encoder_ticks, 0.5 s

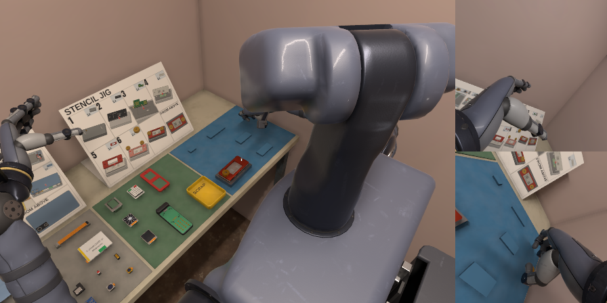R joints -3 62 -2 94 44 -49 -4, 507 -545 78, 6 -34 -94, 99 15 1, 21, tips 16 21 106, 17 71 106, 6 44 73, -10 40 65, -21 39 59. L joints 32 13 -4 113 60 -52 51, 587 75 441, 18 -98 -9, -95 -15 -29, 96, tips 15 12 123, 21 -106 124, 4 -106 125, -13 -107 122, -28 -104 102. Torso joints 796. Base. Camera -1 225 824, 46 -55 -70, -77 -64 0
2020,2757,2022,3120,2548,1495,2008,21,16,21,106,17,71,106,6,44,73,-10,40,65,-21,39,59,2411,2193,1998,3329,2733,1452,2629,96,15,12,123,21,-106,124,4,-106,125,-13,-107,122,-28,-104,102,796,0,0,2048

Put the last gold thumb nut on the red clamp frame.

2153,2753,1924,2864,2678,1631,1710,22,16,22,107,16,73,107,6,44,74,-10,40,66,-21,39,60,2411,2194,1999,3329,2734,1452,2629,96,15,12,123,21,-106,124,4,-106,125,-13,-107,122,-28,-104,102,796,0,0,2048
